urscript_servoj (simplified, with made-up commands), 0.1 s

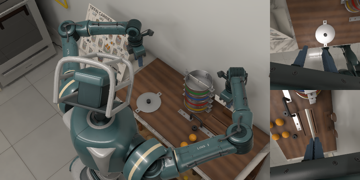R joints 101 32 -103 76 100 -85 -48, 557 -193 196, 1 0 -100, 100 -1 1, 2. L joints 117 57 -104 110 107 -93 32, 417 251 274, 0 -1 -100, -35 -94 1, 40. Torso joints 384. Base. Camera -217 -587 1378, 36 51 -78, 74 -67 -10
right: servoj([1.7542, 0.5627, -1.7940, 1.3184, 1.7443, -1.4844, -0.8316])
right: rq_move(251)
left: servoj([2.0456, 0.9911, -1.8186, 1.9278, 1.8648, -1.6188, 0.5577])
left: rq_move(163)
set_torso([0.384])
set_base([0.000, 0.000, 0.0000])

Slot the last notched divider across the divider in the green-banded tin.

right: servoj([1.8381, 0.5274, -1.7586, 1.2735, 1.8004, -1.5893, -0.8237])
right: rq_move(255)
left: servoj([2.0447, 0.9926, -1.8191, 1.9290, 1.8641, -1.6179, 0.5578])
set_base([0.000, 0.000, -0.0001])
